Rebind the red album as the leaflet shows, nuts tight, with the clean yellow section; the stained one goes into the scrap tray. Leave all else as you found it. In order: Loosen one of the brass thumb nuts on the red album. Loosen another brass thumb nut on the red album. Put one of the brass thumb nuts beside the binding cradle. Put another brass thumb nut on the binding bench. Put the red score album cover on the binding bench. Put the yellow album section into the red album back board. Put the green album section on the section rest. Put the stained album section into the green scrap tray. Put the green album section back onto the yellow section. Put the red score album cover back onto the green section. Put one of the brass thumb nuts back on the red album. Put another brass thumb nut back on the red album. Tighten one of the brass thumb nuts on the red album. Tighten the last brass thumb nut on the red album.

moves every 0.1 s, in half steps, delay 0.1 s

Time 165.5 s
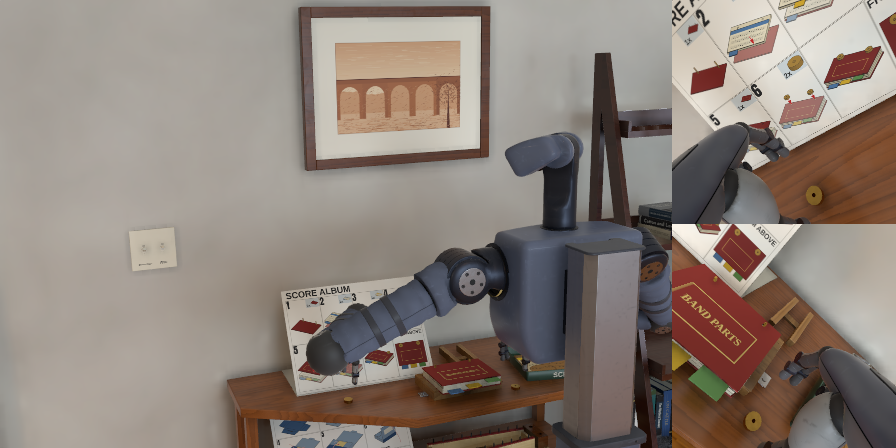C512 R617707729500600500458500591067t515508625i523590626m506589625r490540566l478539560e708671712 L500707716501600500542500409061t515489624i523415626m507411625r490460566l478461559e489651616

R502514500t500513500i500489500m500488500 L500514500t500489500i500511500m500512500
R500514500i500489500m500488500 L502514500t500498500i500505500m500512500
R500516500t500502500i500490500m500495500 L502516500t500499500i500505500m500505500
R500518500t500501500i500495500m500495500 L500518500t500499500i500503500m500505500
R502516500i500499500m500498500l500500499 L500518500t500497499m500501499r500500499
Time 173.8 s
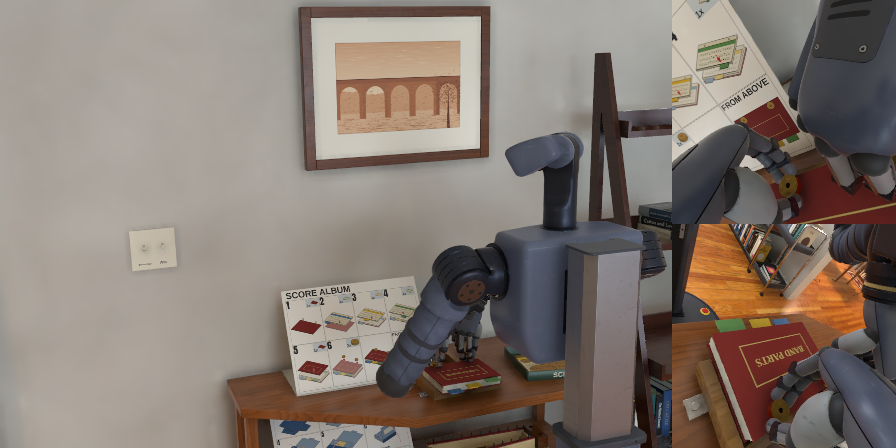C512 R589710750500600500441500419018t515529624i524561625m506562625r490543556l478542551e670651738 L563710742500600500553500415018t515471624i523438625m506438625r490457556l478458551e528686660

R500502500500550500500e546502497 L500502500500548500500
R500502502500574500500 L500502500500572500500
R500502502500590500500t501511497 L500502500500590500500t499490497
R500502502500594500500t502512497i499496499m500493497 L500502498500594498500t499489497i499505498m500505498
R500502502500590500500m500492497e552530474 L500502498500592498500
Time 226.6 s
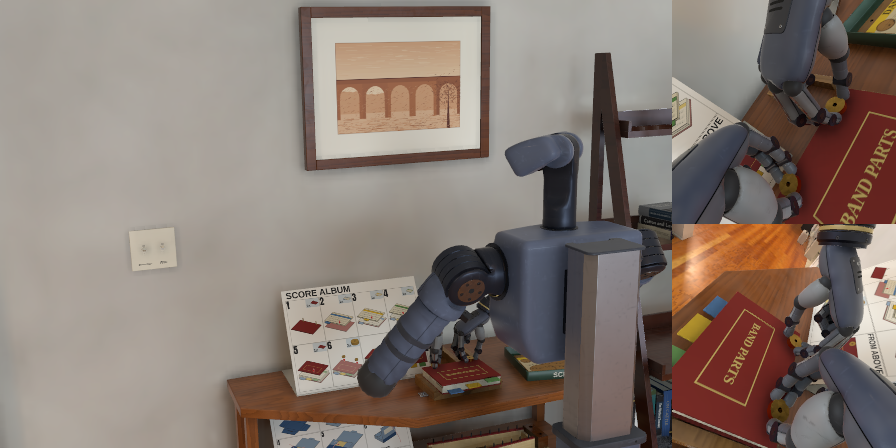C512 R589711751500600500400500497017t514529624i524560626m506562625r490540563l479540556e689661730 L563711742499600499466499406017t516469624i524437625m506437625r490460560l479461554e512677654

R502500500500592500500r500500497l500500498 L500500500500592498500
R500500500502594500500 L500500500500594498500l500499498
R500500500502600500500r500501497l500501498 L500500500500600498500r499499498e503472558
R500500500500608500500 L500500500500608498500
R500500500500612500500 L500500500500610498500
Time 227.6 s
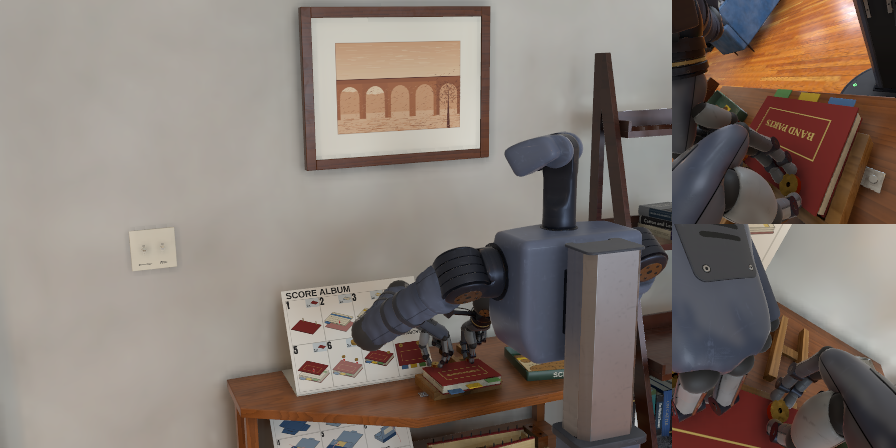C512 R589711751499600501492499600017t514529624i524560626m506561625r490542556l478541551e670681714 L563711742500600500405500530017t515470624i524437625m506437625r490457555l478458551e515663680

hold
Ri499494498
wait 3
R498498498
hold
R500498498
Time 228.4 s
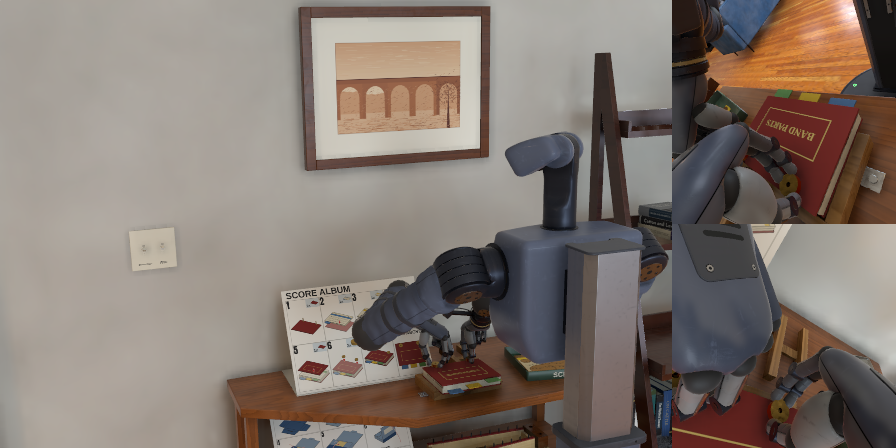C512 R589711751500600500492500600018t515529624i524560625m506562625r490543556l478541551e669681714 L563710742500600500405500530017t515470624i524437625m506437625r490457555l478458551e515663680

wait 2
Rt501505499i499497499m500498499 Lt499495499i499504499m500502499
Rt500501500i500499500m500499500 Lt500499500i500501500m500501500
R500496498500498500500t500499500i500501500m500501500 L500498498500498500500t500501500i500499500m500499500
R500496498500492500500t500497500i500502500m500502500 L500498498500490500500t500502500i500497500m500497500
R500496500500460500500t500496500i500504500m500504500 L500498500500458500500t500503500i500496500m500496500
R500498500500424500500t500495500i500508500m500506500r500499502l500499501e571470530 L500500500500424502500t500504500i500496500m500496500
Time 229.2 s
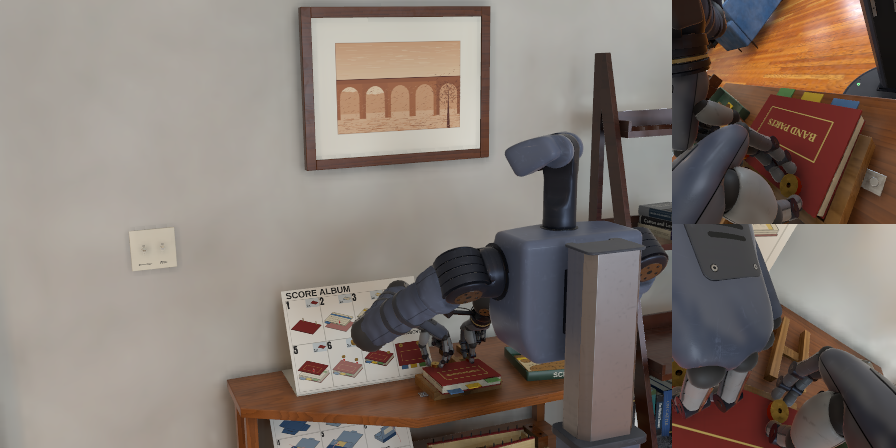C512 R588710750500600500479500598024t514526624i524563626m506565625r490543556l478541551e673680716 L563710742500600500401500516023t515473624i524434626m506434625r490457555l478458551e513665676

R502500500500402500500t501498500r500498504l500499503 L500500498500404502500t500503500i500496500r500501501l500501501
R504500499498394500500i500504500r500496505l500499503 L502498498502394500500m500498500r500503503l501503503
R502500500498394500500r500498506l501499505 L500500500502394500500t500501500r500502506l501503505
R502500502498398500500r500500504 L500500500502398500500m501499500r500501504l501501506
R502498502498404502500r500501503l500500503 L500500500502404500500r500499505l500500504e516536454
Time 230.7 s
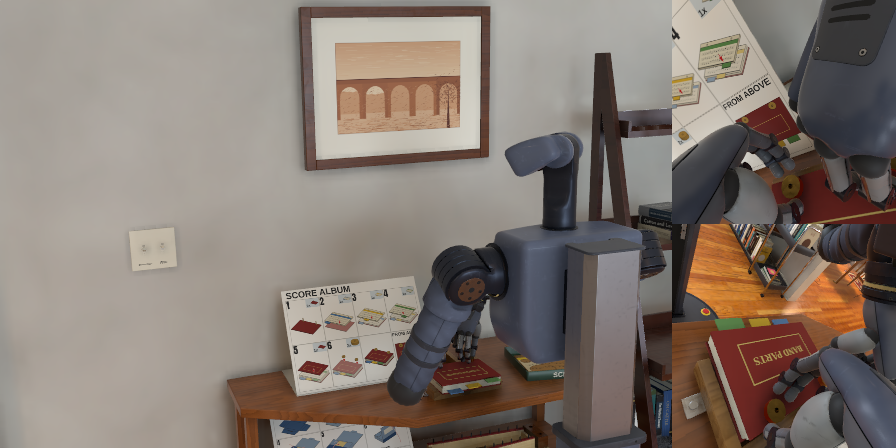C512 R589710750500600500442500419031t515523624i524570626m506570625r490540566l479539560e669654737 L563710742501600500554500416030t515476624i524430626m507430625r490460566l479461560e534689657

hold
hold
R500500502
R500502502
hold
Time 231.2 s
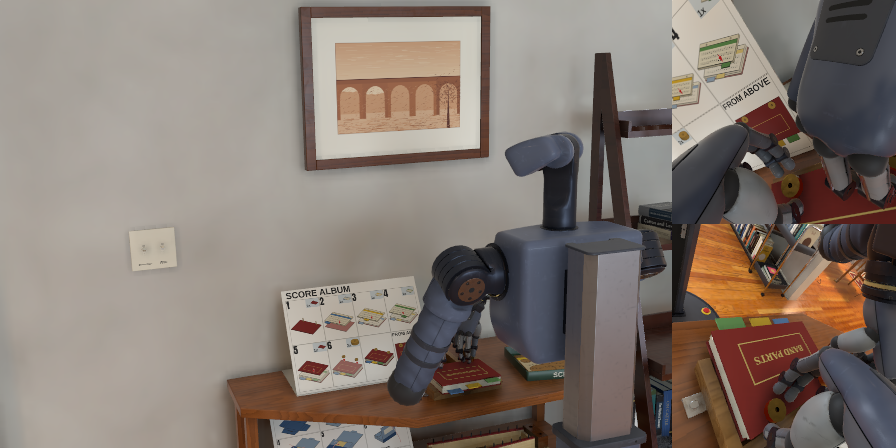C512 R589710751500600500442500419031t515523624i524570626m506570625r490540566l479539560e669654737 L563710742500600500554500416030t515476624i524430626m507430625r490460566l479461560e535689657

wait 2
R500502500t500505500i500494500m501495500 L500502500t500496500i499506500m500505500
L500504500
R500502500t500505500i500493500m500495500 Lt500496500i500506500m500505500
Rt500504500i500493500m500495500 Lt500496500i500506500m500505500
Rt500499500i500498499m500495500 Lt500499500i500506500m500505500
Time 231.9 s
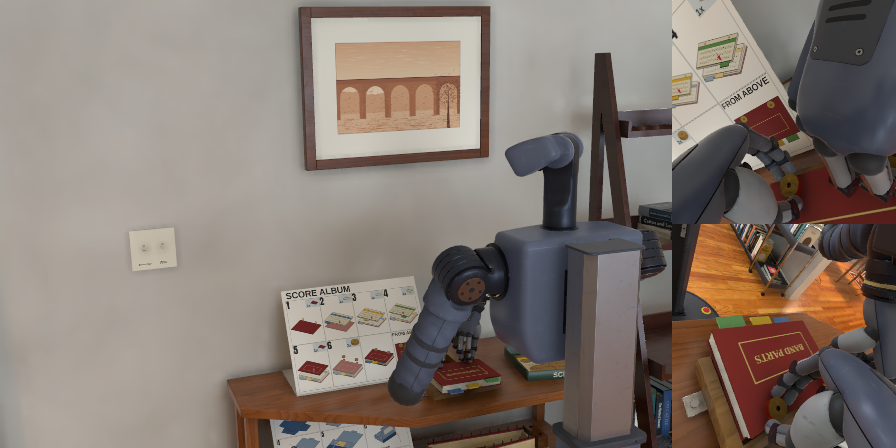C512 R589711751500600500442500419022t515528624i524564626m507565625r490540566l479539560e668654736 L563711742500600500554500416022t515472624i524436626m507435625r490460566l479461560e535690657

R500500500500502500500m500495500 L500500500500502500500t500501500i500501499m500505500
R502500500500504500500t500502500i499496499m500499500 L500500500500504500500t501494498i499505498m500502498
R502500502500506500500t500509498i499492499m500497498r500500499l500501499 L500500498500508500500t501485496i499508497m499504497r500500497l500500497
R502500502500520500500t501515496i498490498m499494497r500500497l500500497 L502500498500520500500t501483495i499509497m499505497
R500500500500538500500t502516496i498489497m499492497 L500500500500536500500t501487497i499508498r500500497
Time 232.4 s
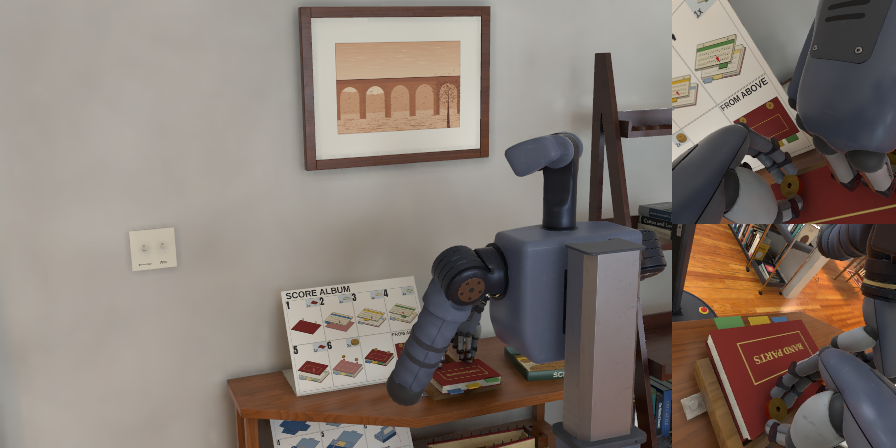C512 R589711751500600500440500420019t515528625i524563626m507562626r490540566l479539559e669654736 L563711742500600500551500414018t515471624i524438626m506438625r490460565l479461559e534689656

R500500500500562500500t503516495i498488496m499492496r500500497l501500497e558508493 L500500500500562500500r500500497l501499498
R500500500500582500500t504514496i498489496m500494497r500500497l501501497 L500500500500582500500t501486496i498509497l501499498
R502500500500588500500m500496498r500500497 L500500500500588500500t501484495i498510497m500506498r500500497l501499498
R502500498500588502500t504517495i497489496m500495498r500500497l500500498 L500500498500588498500t501483494m500507497r500500497l500500498
R500500498500586502500t504519494i497488496m500494497r500500497l500500498e541530470 L500500498500588498500t501483495l500500498
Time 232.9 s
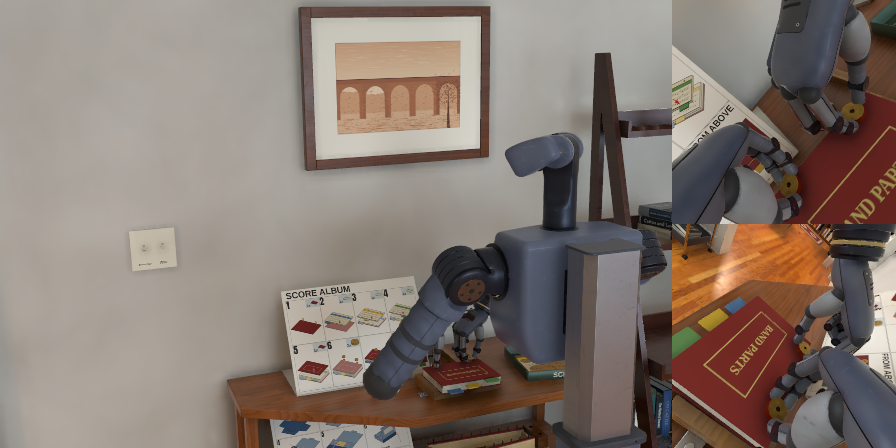C512 R589711751501600500403501477016t513529624i525561626m506560624r490540561l479540554e687657733 L563711742499600500486500401016t515470624i524438626m506438625r490460560l479460554e514680653

R500500498500584500500t505518494l500500498 L500500500500584498500i498511496r500499497l500500498
R500500498500558500500r500501498l500501498 L498498500502558498500l500499498
R498500498500524502500m500494498r500501498
L500500500500504500500
Lr499499499l500499499
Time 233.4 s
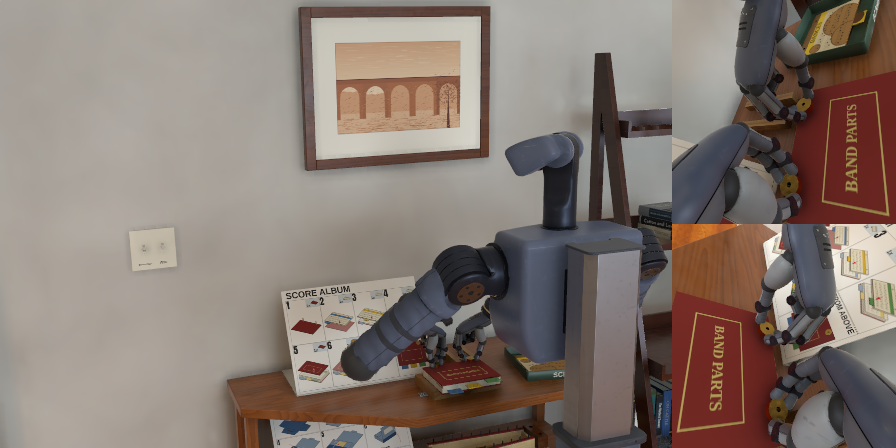C512 R589711751500600500404500527016t512529624i524561626m506559624r491541557l479541552e690663728 L563711742500600500440500420016t515470624i525439625m506438625r490459557l478459552e507672656

R500500498502502500500t507519495r499501499l500501499 L500498500500502500500
R500500498500522500500 L500500500500522500500
R500500498500548498500 L500500500500548500500r500498499
R498500498500572498500i498488496r500502499 L500500498500572500500
R498500498500586500500 L498500498500586500500
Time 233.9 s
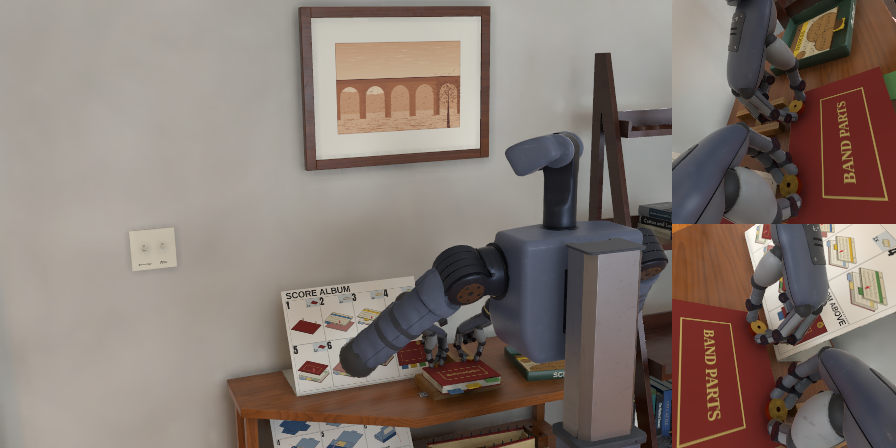C512 R589711751500600500410500543016t513529624i524561626m506560625r490542556l478542551e690665726 L563711742500600500426500432016t514470624i525439625m506439624r490458556l478458551e506670658

R498498498502564502500 L498498500500562498500
R498498498502528500500t509519494i497488496 L500498500500526498500
hold
hold
R498500498500526500500t508516495i498489496m500495498 L500500500500526500500
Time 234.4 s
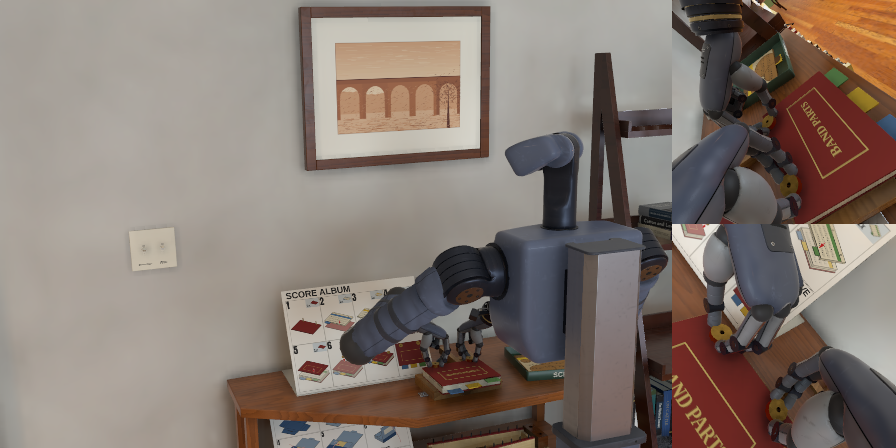C512 R589711751500600500436500577016t512529624i524561626m506560625r490543556l478542551e685673721 L563711742500600500405500470016t514470624i525439625m506439624r490457555l478458551e507667666

R498500498500556500500t503507498i499495498m500498499 L500500500500556500500
R498500498500578500500t499500500i500501500m500501500 L500500500500578500500
R498500498500584500500t500498500i500502500m500502500 L500500500500584500500
R498500498500558498500t502497500i500504500m500503500 L500498500500556500500
R500500498t501497500i500504500m500503500 Lt503483495i497510497
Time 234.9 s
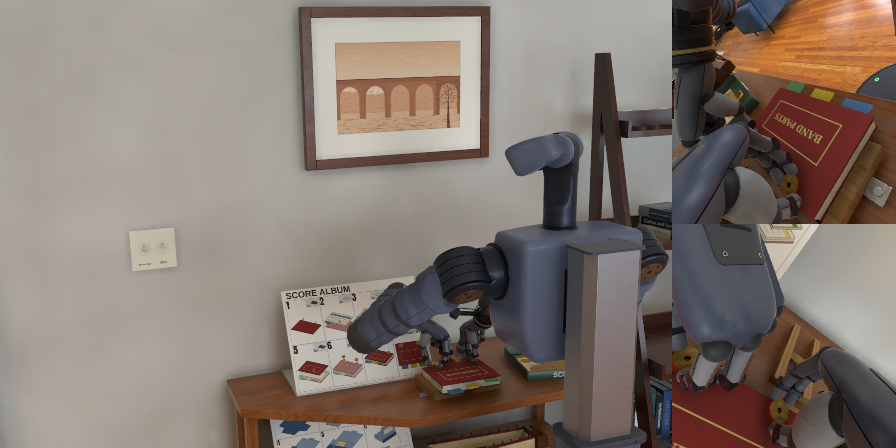C512 R589711751499600500488500599021t511527624i524562626m506563625r490543556l478542551e670680715 L563711742501600500403501526016t514470624i525439625m506439624r490457555l478458551e514663679

Rt502495500i500508500m500507500r500498504l500499503
R500500498502500500500t502497500i500506500r500499503
R500500500t502499500m500504500r500498507l501498506
Rr500499504l500499503
Rt501501500i499500500r500500504 Lt502487496i499508497m500505498
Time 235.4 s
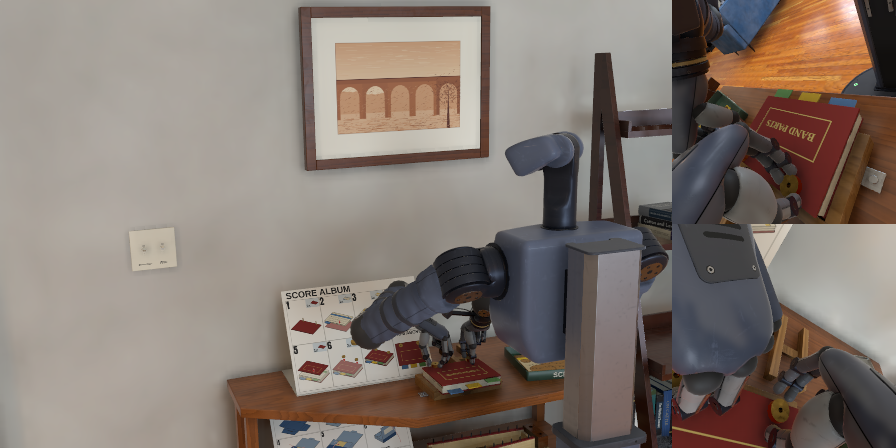C512 R589711751500600500492500600032t514523624i524570626m506570625r490541561l479540555e669680715 L563711742501600500404500529016t515470624i523438626m506438624r490457555l478458551e514662680

Rr500500502l500500502 Lt501496499i500503499m500502499
Rr500500502 Lt500501500i500499500m500499500
R500498500500498500500r500500502 Lt500502500i499498500m500498500
R500496500500492500500r500500502l501500502 L500496498500492500500t500503500i499497500m500497500
R500496500500460500500r500499501e539484521 L500496498500458502500t500504500i500496500m500496500
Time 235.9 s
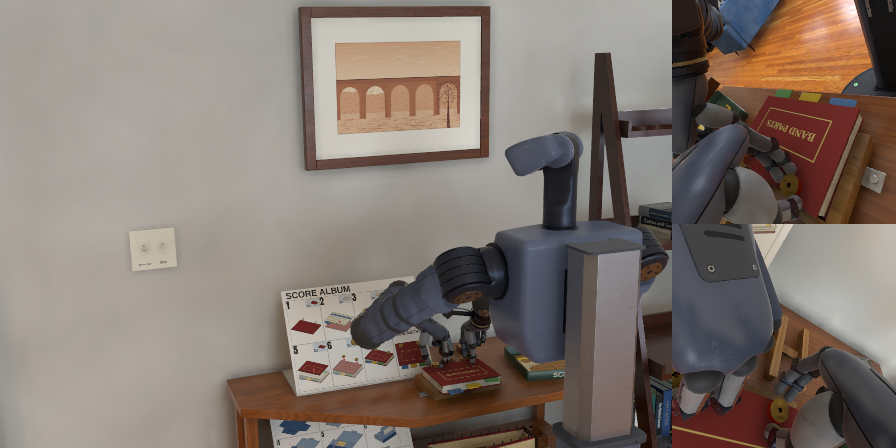C512 R589711751500600500489500599031t515524624i523570626m506570625r490541565l478539558e670680715 L563710742500600500404500527022t515473624i523436626m506436625r490457555l478458551e513663679

R500498500500424500500r500499501 L500500500500424502500t500504500i500494500m500495500r500502504l500502503
R502500500500406500500 L500500500500408500500t500502500r500501503l500501503
R502498500498404500500 L500500498500404498500m500497500r500502506l501502505
R502498500498404500500 L500500498500404498500r500501503l500501502
R500500500498410502500 L500500500502410500500l500500502
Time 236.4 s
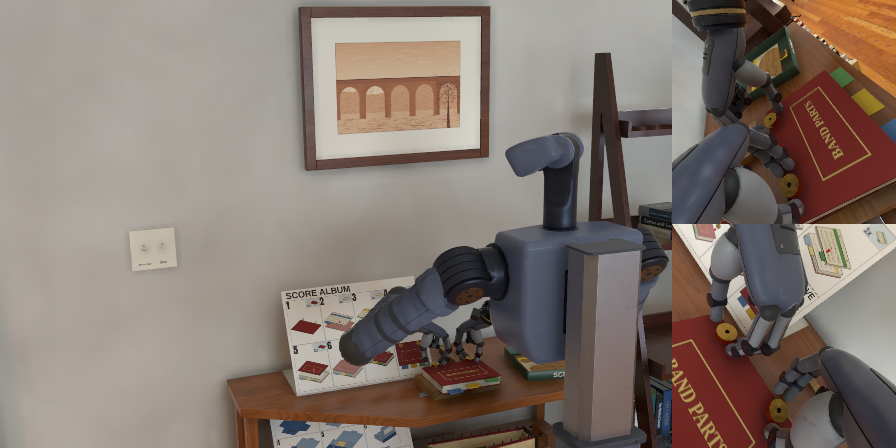C512 R589710750501600500420501560031t515524624i523570626m506570625r490540566l479539559e687670724 L563710742500600499415499448031t514476624i523430626m506430625r490459561l478460555e505668662

R500498502500444502500e523460524 L502498500502444500500r500500502l501501503
R500498502500480502500 L502498500502480500500
Lr500500502l501501503
Lr500500502
Lr500500502
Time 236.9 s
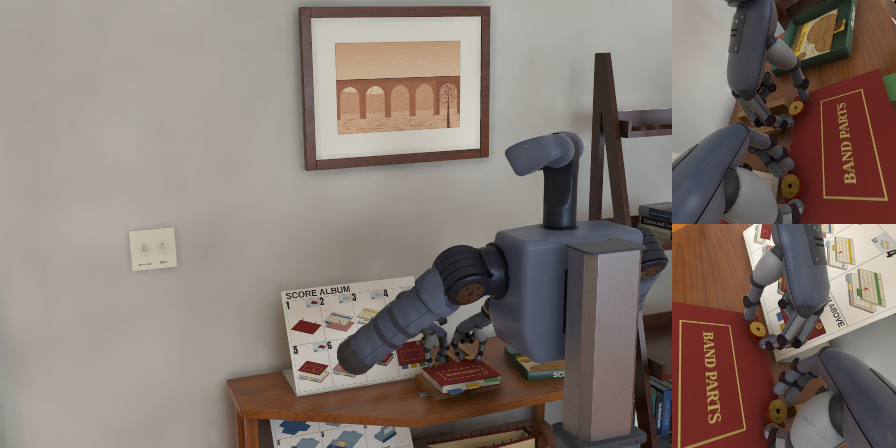C512 R589710751500600500408500539031t515524624i523570626m506570625r490540566l479539559e690665727 L563710742500600501430500428031t514476624i523430626m506430625r490459564l479461559e505669658

Lr500500502
Rt500504500i500494500m500495500 L500502500t501496500i500506499m500504500
R502502500 L500504500
R502504500t500504500i500494500m500495500 L500504500t500496500i500505500m500504500
Rt500504500i500494500m500495500 Lt500496500i500503500m500504500
Rt500499500i500494500m500495500 Li500504500m500504500
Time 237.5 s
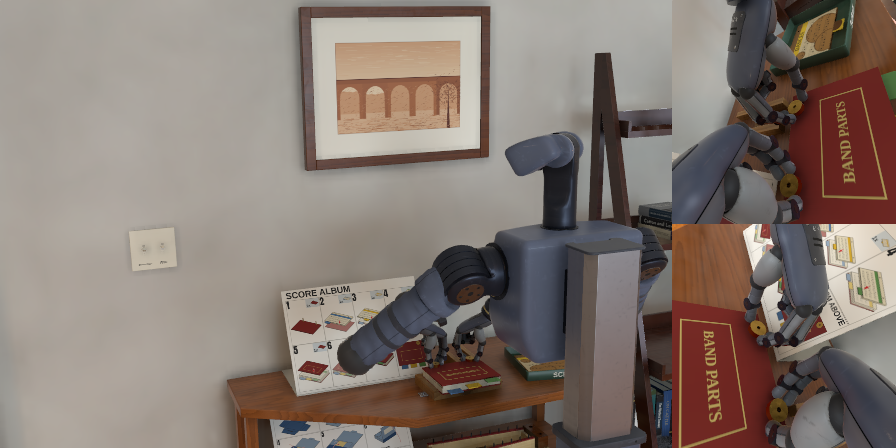C512 R589711751500600500408500539021t515527624i523563626m506564625r490540566l479539559e690665726 L563711742500600500430500428021t515472624i523436625m506435625r490459566l479461559e505670658

Ri500499499m500495500 L500500500500502500500t500501500i500505500m500504500
R500500500500502500500t501505499i500496499m500498499 Li500499500m500504500
R500500500500504500500t501514497i499493497m500495497r500500497l500500498 L500500500500504500500t501492498i500502499m500502499
R500500500500514500500t502521494i498489496m499491495 L500500498500514500500t501484496i499506498m500505498r500500497l500500498
R500500500500528500500t502521493i498488496m499490495r500500497l501500497 L500500498498528500500t501484496i499507498m500505497l501500497
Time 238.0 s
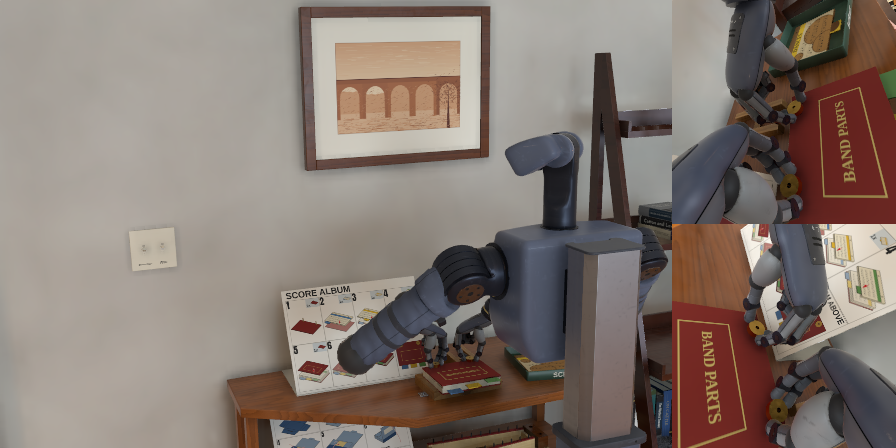C512 R589711751500600500410500543017t514529624i524561625m506561625r490540564l479539558e690666726 L563711742500600500426500432018t515470624i524437625m506438625r490459565l479461559e505669658

R500498500500538500500t503521493r500500497 L500500500498538500500t501486496i499507498m500506497r500500497
R500498500500544500500t504514496i499491497m500495498r500500497l501500498 L500500500500546498500i499508498m500507497r500500497l501499497
R500498500500536500500t506515496i498491497m500494498r500500497l500500498 L500498500500538498500
R500498500500518500500t506514496r500500497l500500498 L500500500500518500500r500500497l500500498
Rl500500498 Lr500500497l500500498
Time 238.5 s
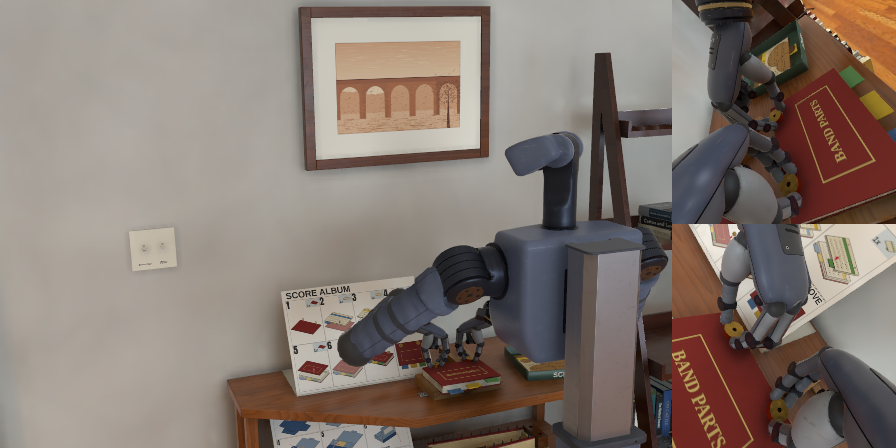C512 R589711751500600500427500568016t512529624i524560625m506561625r490540560l479539555e687671723 L563711742500600500409500458017t516469624i524437625m506438625r490459561l479460555e506667663

R500500500t506517495i498491497m500492497r500501497l500501498
Rt506519495i498490497l500501498 Lt500487496r500499497l500499498
R500500500500510500500t503510498i499495499m500496499r500500499l500500499 L500500500500508500500
R500500500500526500500t499500500i500501500m499500500r500499502l500499501 L500500500500524500500
R500500500500540500500t500498500i500502500m500502500 L500500500500540500500r499499499l500499499
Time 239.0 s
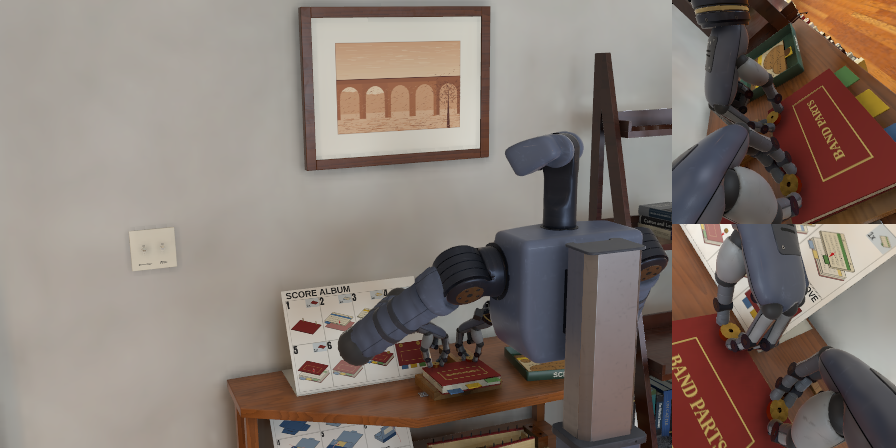C512 R589711751500600500434500575018t512528624i525560626m506562625r491540558l479540552e685673721 L563711742500600500406500466017t515470624i524437625m506438625r490459557l479460552e506666666

R500500500500550500500t501497500i500503500m500503500r500500501 L500500500500550500500
R500500498500542500500t501497500i500504500m500504500 L500500500500542500500
R500500500502522498500t501495500i500507500m500506500r500500502l501500502 L500500500500522500500
Rt502497500i499506500r500500503l500500502
R500500498500500500500t502499500r500500504
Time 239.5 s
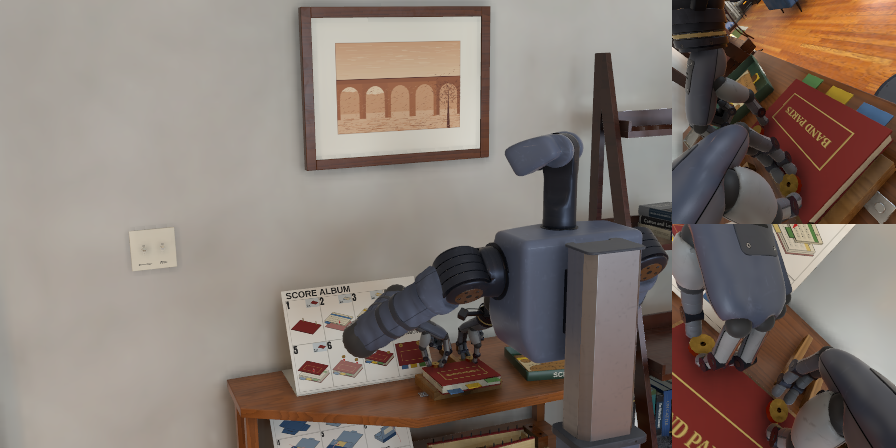C512 R589711751500600500457500590030t513523624i524568626m506568625r491540561l479539555e679677718 L563711742500600500400500494017t515470624i524437625m506438625r490458556l478459551e509664672

Rr499501503l500500502
R500500500500508500500t501501500r499501503e494500503 L500500498500508500500
R500500500500524500500r500500502l500500502e482506499 L500500498500524500500
R500500500500538500500r500500502l500500502 L500500500500538500500
R500500500500550500500 L500500500500550500500
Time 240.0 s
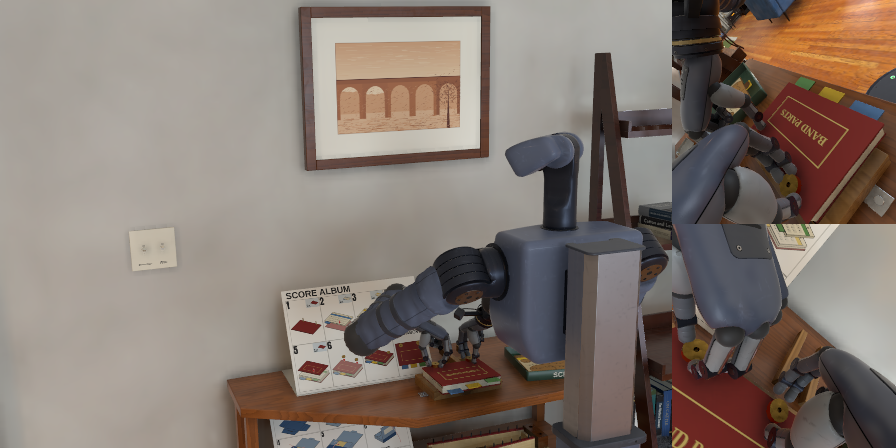C512 R589711751500600500472500596031t515524624i524569626m506569625r490540565l478539558e675678717 L563711742500600500401500510017t515470624i524438625m506438625r490458556l478459551e511664675

R498498498500544500500l500500502 L500500500500544500500
hold
R500500500
Rl501500500
hold
Lt500493498i499504499m500503499
Lt499500500i500501500m500501500
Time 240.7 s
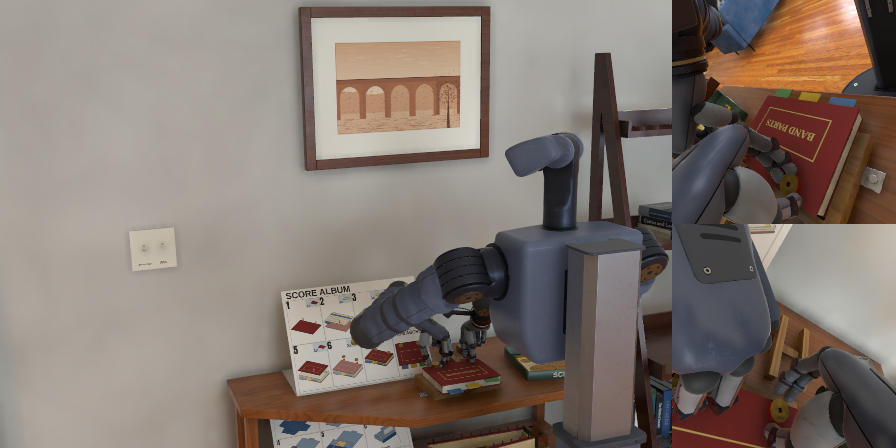C512 R589711751500600500491500600031t515524624i524569626m506569625r490540566l479539559e670680715 L563711742500600500404500529018t515470624i524437625m506438625r490458556l478459551e513662680

L500498498t500501500i500498500m500498500
R500498500 L500496500t500502500i500497500m500497500
R500496500500478500500 L500498500500478500500t500503500i500496500m500496500
R500496500500440500500 L500498500500440500500t500505500i500495500m500495500r500501502l500501502
R502500500500414500500e577464532 L500500498500414500500t500503500r501503503l500501504
R502500498500404500500 L502498498500404500500r500501506l500501503
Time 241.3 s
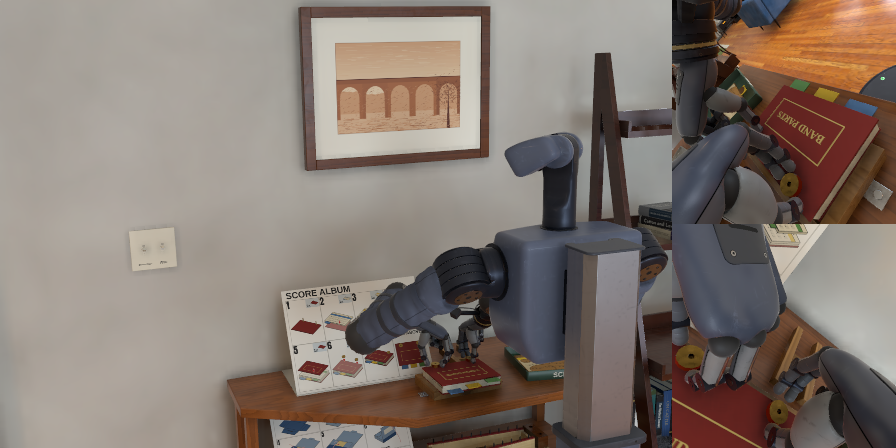C512 R589710751501600500455500589031t515524624i524569626m506569625r490540566l479539559e679676719 L563710742500600500400500491029t515475624i524431626m506431625r490459558l478460553e509665671

R502498498500402500500 L500498500500404500500r500500504l501501505
R500498500498402502500 L500500500500404500500t500501500r500501503
R500500502498404502500 L500500500500406500500r500500502l501501504
R500500502498408502500 L502500500502408500500r500499503l500500502
R500498502498412502500 L502500500502410500500r500500502
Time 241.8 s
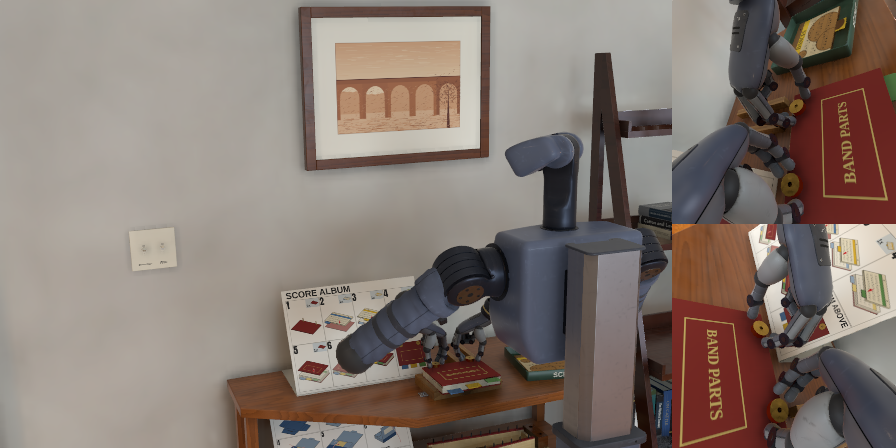C512 R589711750501600500402501520031t515524624i524569626m506569625r490540566l479539559e690662729 L563710742500600499445500417030t515476624i524431626m506431625r490460564l479461559e506671656

R500498502498412500500e476458533 L502500500500412500500r500500502
R500498500498410500500 L500500500500412502500
R500498502498408500500 L500500500500408502500
R500498500498414502500 L500502500498412500500
R498498500498448502500 L502500500498446500500
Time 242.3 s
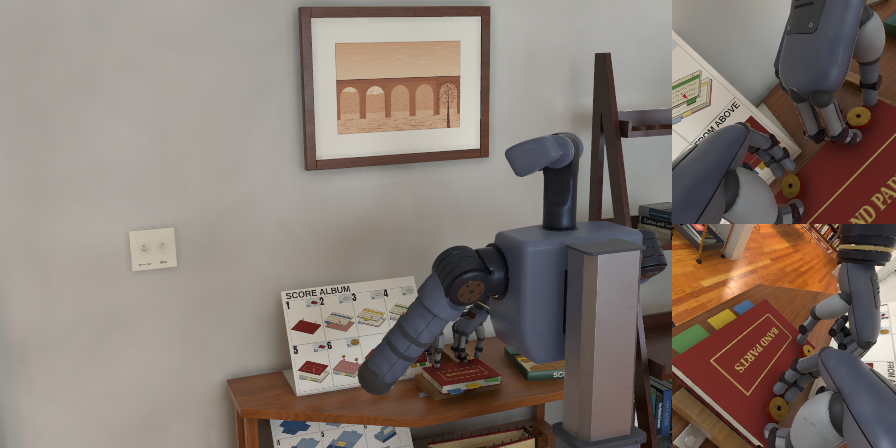C512 R589710751501600500415501447031t515524624i524570626m506569625r490540566l479539559e681656735 L563710742501600500517500401030t515476624i524431626m506431625r490460566l478461559e517681654

R498500498500482500500 L502500498498482502500
R500498498 L500502498
hold
Lt500496500i500506500m500504500
R500502502 L502504500
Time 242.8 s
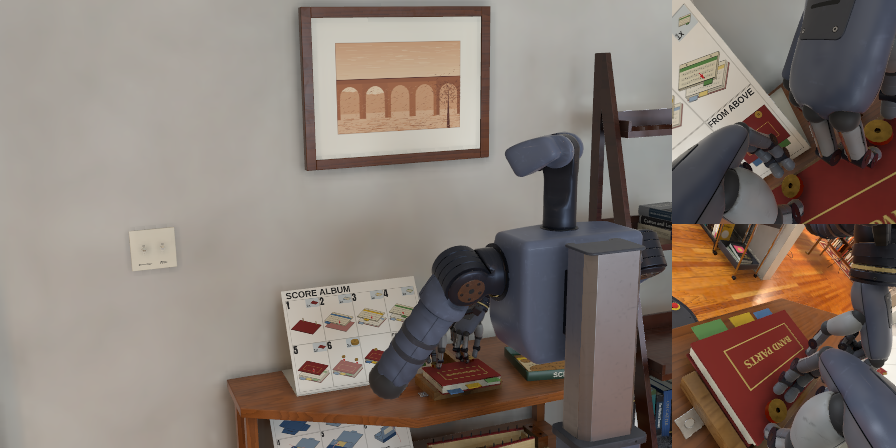C512 R589710750500600500424500435031t515524624i524570626m506569625r490540566l479539559e675655736 L563710742500600500532500405029t515476624i524432626m506431625r490460566l478461559e524685656

R500504502 Lt500496500i500506500m500504500
L500502500t500496500i500506499m500504500
R500500498500502500500 Li500506499m500504500
L500500500500502500500t500501500i500501500m500504500
R500500500500502500500 Lm500505500
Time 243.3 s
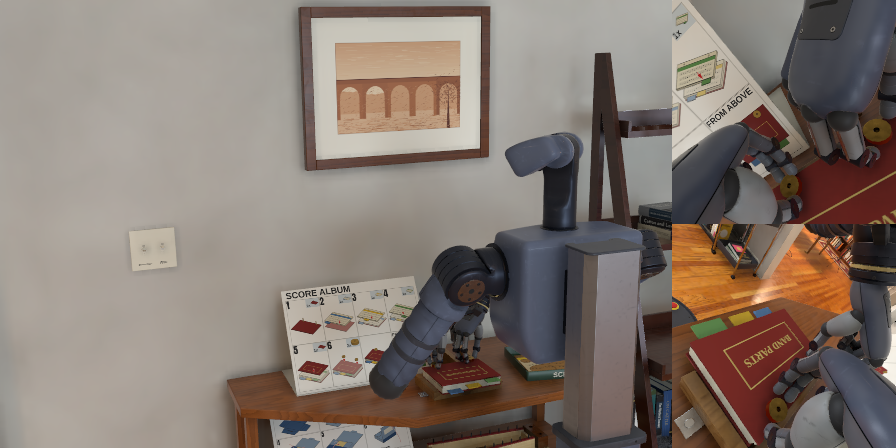C512 R589711751500600500424500435031t515524624i524570626m506569625r490540566l479539559e675655736 L563711742500600500532500405019t515472624i525438626m506437625r490460566l478461559e524685656

R500500500500502500500 L500500498500504500500t501494499i499503499m500502499
R500500500500508500500 L500502498500508500500t501486497i498507498m500505498r500500498l501500498
R500500500500522500500 L500502498500522500500t502482495i498509497m499507496r500500497
R500500500500536500500 L500500498500534500500t501485496m499506497r500500497l501500497
R502500500500544500500 L500500500500542500500t501484495i499510497m500507497r500500497
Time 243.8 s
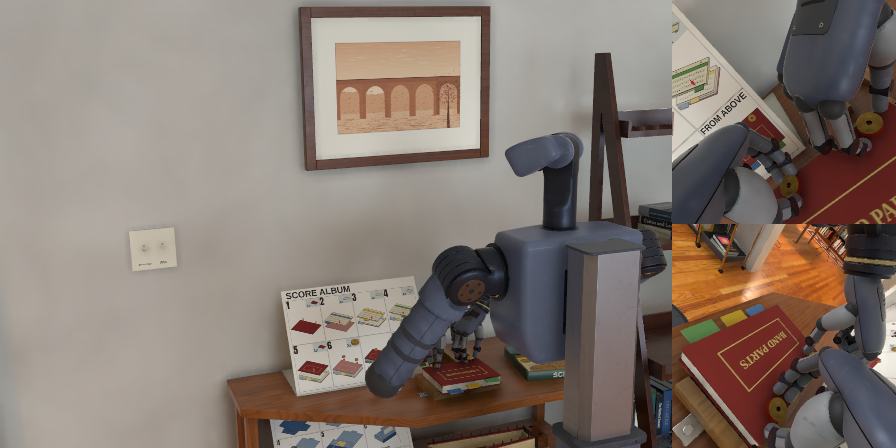C512 R589711751500600500416500445031t515524624i524570626m506569625r490540566l479539559e677656735 L563711742500600500520500402017t516470624i524438625m506439625r490460564l479461558e521684655

R500500498500542500500 L500500500500542500500t500482495i498511497m500508497r500500497l500500498
R500498498500524500500e520496498 L500498500500526500500t501480493i498511496m500509496r500500497l500500498
Lr500500497l500499498
L500500500i498512496r500499497l500499498
Ll500499498
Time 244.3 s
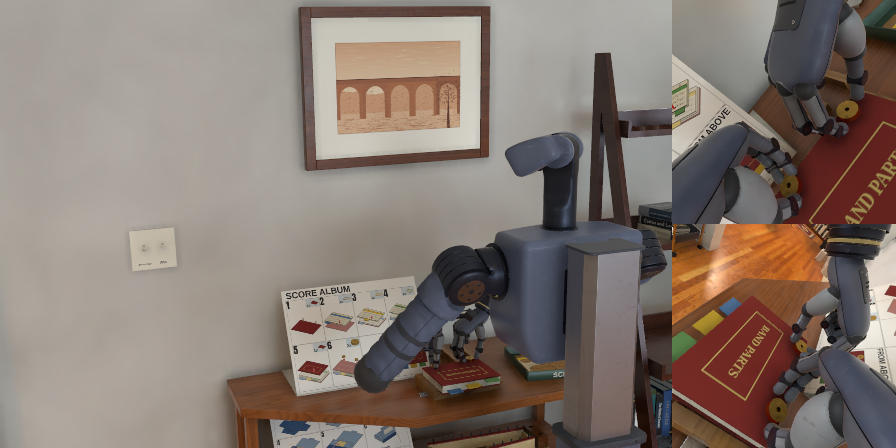C512 R589711751500600500406500466031t515524624i524570626m506569625r490540566l479539559e684656734 L563711742500600500496500400016t515470624i524439625m506439625r490460559l479460554e515680654

R500500500
Lt500481494r500499498l500499498
Lt499487496i499508497m500505498
Lr499499499
Lr499498499
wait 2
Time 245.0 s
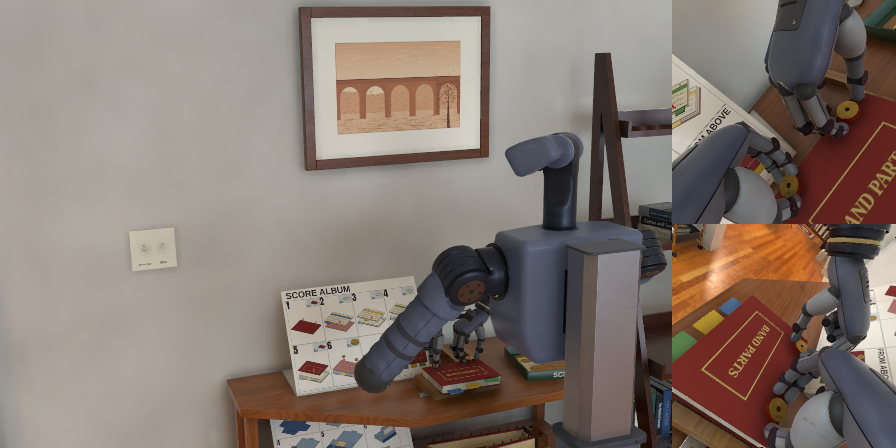C512 R589711751500600500406500466031t515524624i524570626m506569625r490540566l479539559e684656734 L563711742500600500496500400016t514470624i524439625m506438625r490458556l478458551e515680654

R500500500500518500500 L500500500500518500500
R500500500500536500500 L500500500500536500500
R502500500500546500500 L500500498500546500500
R502500500500550500500 L500500500500550500500t501484495i498509497m500507497
R500500498500532502500 L498500500500534500500t502482495i498510497m500508497
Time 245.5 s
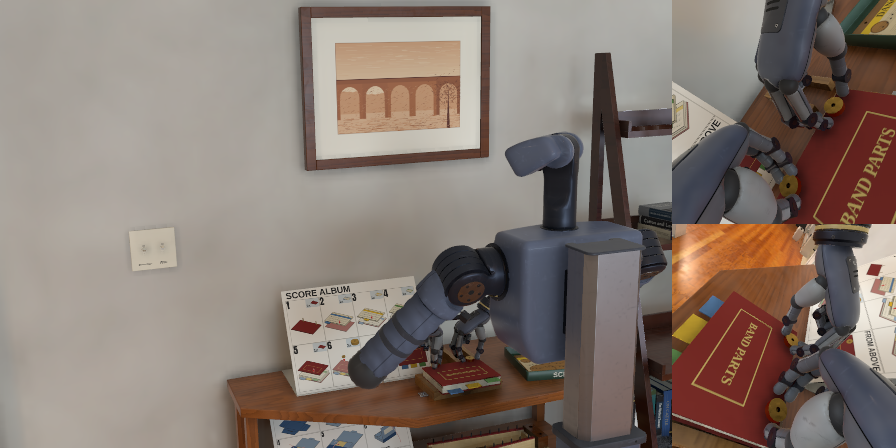C512 R589711751501600500401501488031t515524624i524570626m506569625r490540566l479539559e687657733 L563711742500600500474500403016t514470624i524439625m506438625r490457556l478458551e510676654

R500500500500512502500 Lt502484495i498509497m500507497
R500500500500502500500 Lt502482495i498510497m499508497
Lt501486496i498509497m499506498
Lt501487496
hold
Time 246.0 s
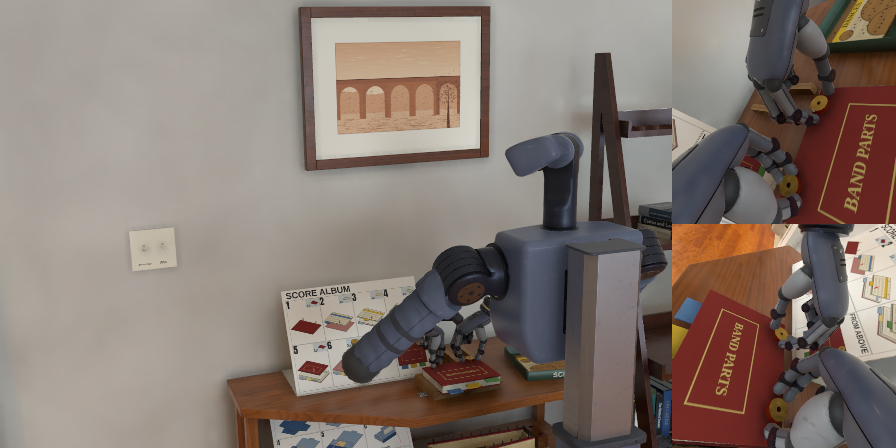C512 R589711751500600500400500503031t515524624i524570626m506569625r490540566l479539559e690658732 L563711742500600500460500408016t515470624i524439625m506438625r490457556l478458551e508673655

hold
Lt501485496
Lt501484495
Lt501483495i498510497m500507497
R500500500500514500500 L500500500500514500500t501482495
R500500500500530500500 L500500500500530500500t501480493i498511496m500508496
R500500500500542500500 L500500500500544500500
R500500500500550500500 L500500500500552498500m500508497
R500500500500538500500 L500500500500536498500
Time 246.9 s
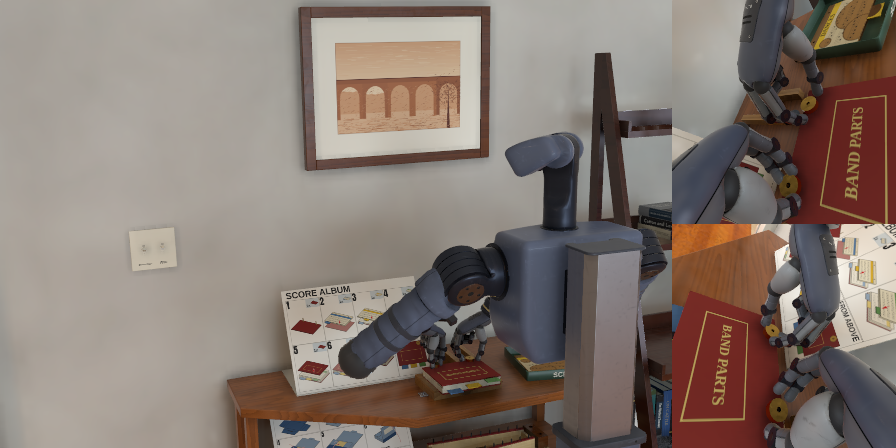C512 R589711751500600500404500527031t515524624i524570626m506569625r490540566l479539559e691661729 L563711742499600500439500421016t514470624i524439625m506439625r490457556l478458551e505669658

R498498500502516500500 L500498500500514500500
L500498500500504500500
hold
hold
hold
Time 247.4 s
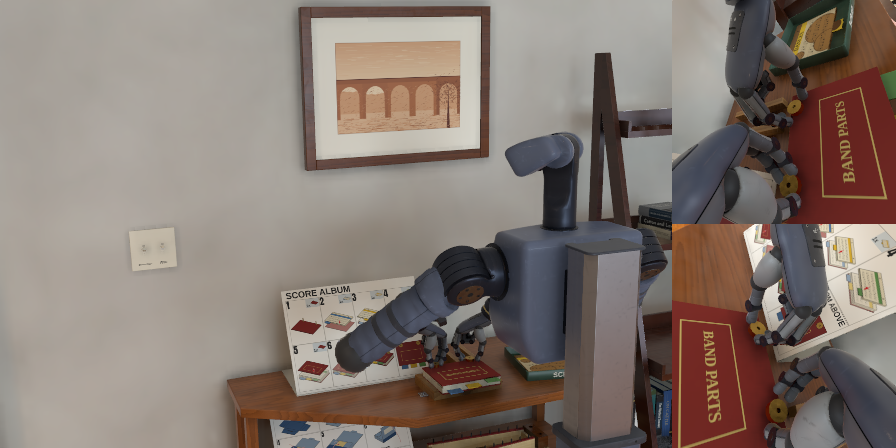C512 R589711751500600500408500538031t515524624i524570626m506569625r490540566l479539559e690662729 L563711742500600500430500429016t514470624i525439625m506438625r490457556l478458551e504668658

L500500500
R500500500500506500500 L500500500500506500500
R500500500500522500500 L500500500500520500500
R500502500500536500500 L500500500500536500500t501485496i498509497m500506498
R500500500500548500500 L500500500500550500500t501487496m500505498
R500500500500546500500 L500500500500548500500
R500500498500526500500 L500500500500526500500t501485496m500506498
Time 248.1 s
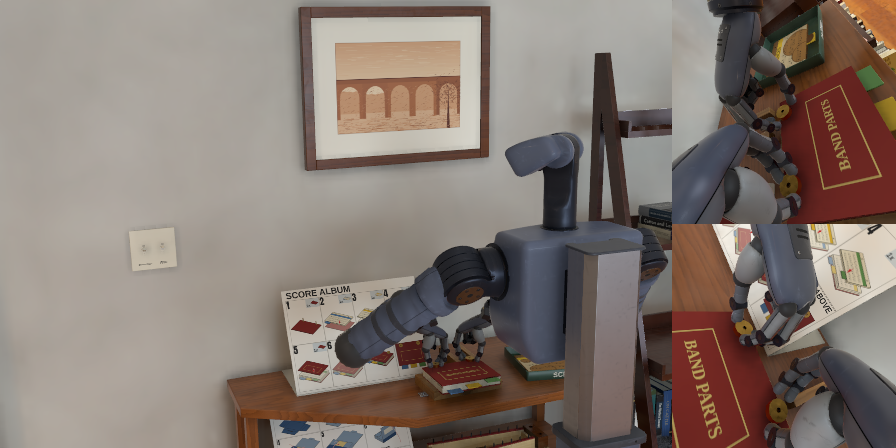C512 R589711751500600500420500560031t515524624i524570626m506569625r490540566l479539559e689666726 L563711742500600500414500448016t514470624i524439625m506438625r490457556l478458551e504666662

hold
hold
Lt501484495
R500500500500500500500 Lt501482494i498511497m500507497
R500500500500506500500 L500500500500506500500t501480493i497512496m500508496
R500500500500522500500e489506498 L500500500500522500500
